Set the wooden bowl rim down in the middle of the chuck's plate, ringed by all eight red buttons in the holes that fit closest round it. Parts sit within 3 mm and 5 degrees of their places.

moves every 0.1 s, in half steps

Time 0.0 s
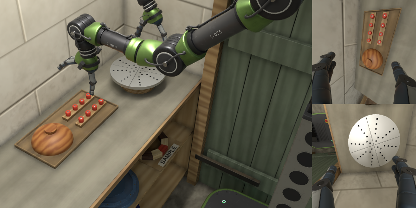C541 R503731627500600500413500549126t500425646i512574647m488574647e560644598 L435725544458588523577548457126t500575645i512426647m488426647e521662496

R505496497t500501500i500499500m500499500 L503498498
R485496495502492511500t500509500i500491500m500491500
R455494493506480527500t500512500i500488500m500488500 L502502496501500502500
R436486474506460536500t500511500i500489500m500489500 L502506492503498505500
R434472452502444537500t500510499i500490499m500490499 L503512486505498508500
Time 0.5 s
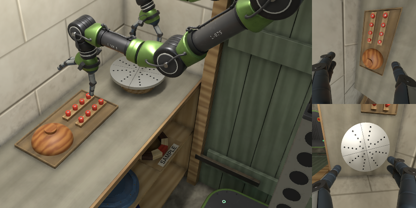C541 R495730625486599501408487536107t500437646i512561647m488561647e562649595 L435726543457587524576549458126t500575645i512426647m488426647e521663495

R439460434500430531500t500511500i500489500m500489500 L503516479506498510500
R445454426500424526500t500511500i500489500m500489500 L505520475507496515500
R453454426503422519500t500512500i500488500m500488500 L507524470508496516500
R459452429505422516500t500501500i500500499m500500499 L509526466509494518500
R469452432508424509500t500509500i500493500m500493500 L511526462510494520500
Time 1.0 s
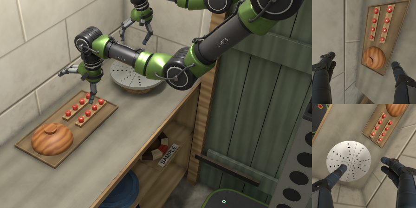C541 R483720610472596490406471482081t500450646i512549647m488549647e564656585 L435730538447581527572559463126t500575645i512426647m488426647e528670490

R474450433508424505500t500503500i500496500m500496500 L515528457511494521500
R482450431507424500500t500504500 L522528453511494521500
R487450428505424497500t500505500i500495500m500495500 L527528449510494522500
R485450424505424497500t500517498i500487499m500487499 L534526445510494522500
R479450423503422498500t500505500i500496500m500496500 L538524445511494524500
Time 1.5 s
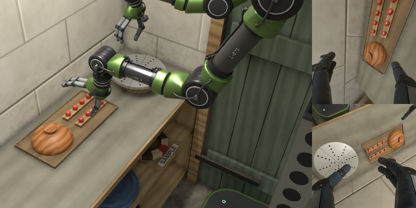C541 R479710595481596481430473433057t500463645i512538646m488538646e563657576 L440736527434569530563572471126t500575645i512426647m488426647e542679480

R465450423503418505500t500496500i500502500m500502500 L544522443510492522500
R451450422505412511500 L548520441510492522500
R436448422506410517500i500505500m500505500 L555520441508492521500
R432446423510408520500 L558518442507494519500
R434446423514408517500 L561518442506494517500
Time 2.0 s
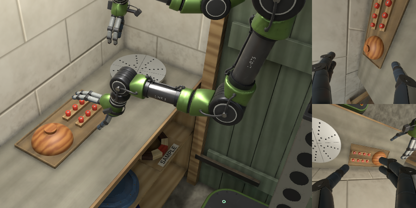C541 R467699578488596475488474404070t500456646i512543647m488543647e558653568 L450741515423556531552583479126t500575645i512426647m488426647e562686470

R438444426517408515500 L563516446505494516500
R444444431522410512500 L565518449504492514500
R450442440527414509500 L564518452506492513500
R458444449531420504500 L562518456504494510500
R466444458533428500500 L560518460503496508500
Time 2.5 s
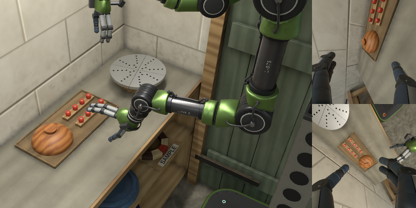C541 R455688565495599487550491414070t500456646i512543647m488543647e553647560 L462745504417548529546588485126t500575645i512426647m488426647e580687463

R479454471530444495500 L552518467502496506500
R488466481523462495500 L547518470
R495478489514478496500 L538514478
R501490494506488498500 L531512485
R503494498 L519506493500498500500
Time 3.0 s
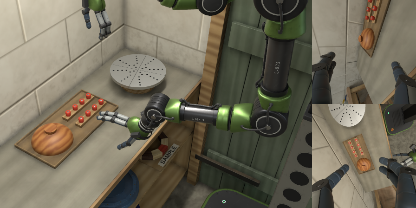C541 R452682561500600500569500428070t500456646i512543647m488543647e550642555 L471748499416546528544589486126t500575645i512426647m488426647e590686460

R504498500500498500500
hold
hold
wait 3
R506496501
R508496502 L506496501
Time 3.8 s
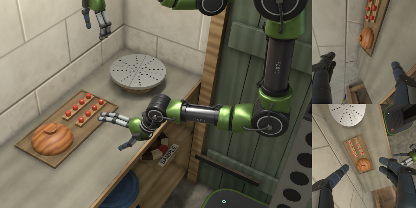C541 R453682561500600500569500428070t500456646i512543647m488543647e550642555 L471748498416546527544589486126t500575645i512426647m488426647e591686460

hold
hold
hold
hold
B501502500
B505511500
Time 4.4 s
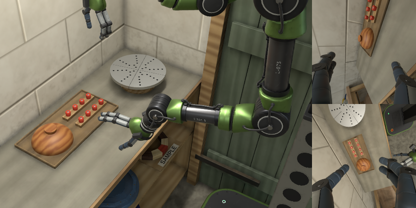C541 R453682561500600500569500428070t500456646i512543647m488543647e550643555 L471748498416546527544589486126t500575645i512426647m488426647e591686460

B512523499
L496502498 B519535499
L491506494500500500500 B523545499
B526552499
R496500493 B528556499
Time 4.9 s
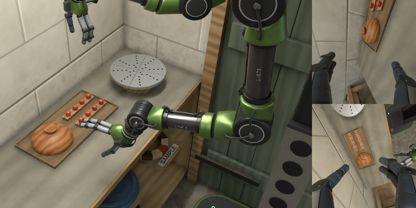C541 R436682550500600500569500428070t500456646i512543647m488543647e533642543 L454748487416546527544589486126t500575645i512426647m488426647e573686448

B529555499
B526551499
B522543499
B517533499
B511521499
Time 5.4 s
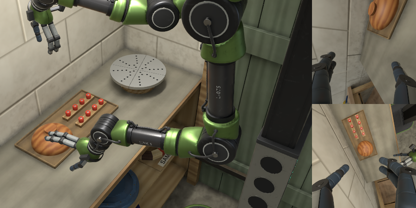C541 R412682535500600500569500427070t500456646i512543647m488543647e510643529 L430749472416546528544589486126t500575645i512426647m488426647e550686433

hold
hold
hold
hold
hold
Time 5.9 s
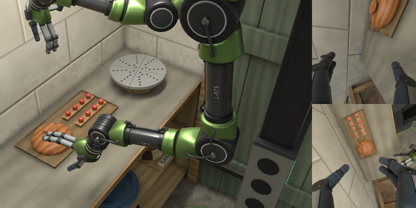C541 R412681535500600500569500427070t500456646i512543647m488543647e508643527 L430748472416546528543589485126t500575645i512426647m488426647e548686432

hold
hold
hold
hold
hold
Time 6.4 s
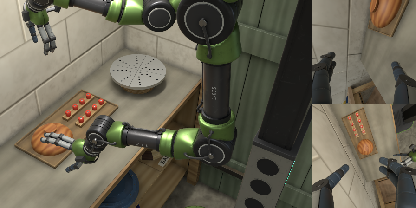C541 R410682534500600500569500427070t500456646i512543647m488543647e508643527 L429749471416546528544589486126t500575645i512426647m488426647e548686432

hold
hold
hold
R503500501
R503502501 L503498501
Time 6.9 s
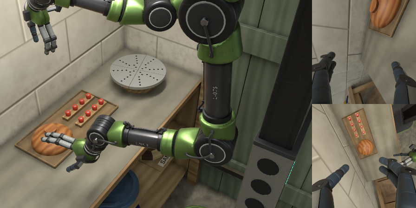C541 R411682534500600500569500427070t500456646i512543647m488543647e508643527 L429748471416546528544589486126t500575645i512426647m488426647e548686432

R506506501e498506501 Le500508500
R506510501e498510501
R506514501e498514501 Le502518499
R503516501e498516501 L503496501e502520499
R503520501e498520501 Le502524499
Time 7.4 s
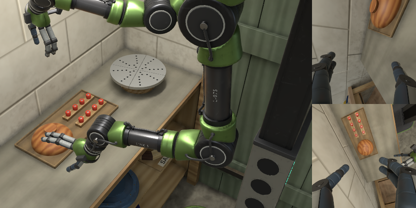C541 R411685534500600500569500427070t500456646i512543647m488543647e508645527 L429748471416546528544589485126t500575645i512426647m488426647e549688432

R503526501e498526501 Le502528499
R503530501e498530501 Le502532499
R504534502e498534501 Le502536499
R504536502e498536501 Le502538499
R506540501e498540501 Le502542499
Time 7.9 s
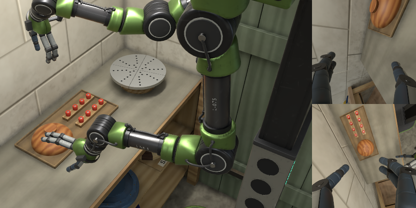C541 R411691534500600500569500427070t500456646i512543647m488543647e508652527 L429748471416546528544589485126t500575645i512426647m488426647e550695431

R504542499e498542501 Le502544499
R504546499e498546501 Le500548500
R503548501e498546501 Le500550500
R503550501e498548501 Le498552501
R503552501e498550501 Le498552501
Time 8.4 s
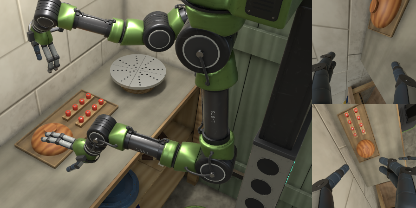C541 R411702534500600500569500427070t500456646i512543647m488543647e508662527 L429748471416546528544589485126t500575645i512426647m488426647e551705431

R503554501e498550501 Le496554501
R504556502e498552501 Le494554502
R504556502e498552501 Le492554503
R504556502e498552501 Le492554503
R503554501e498550501 Le491554504
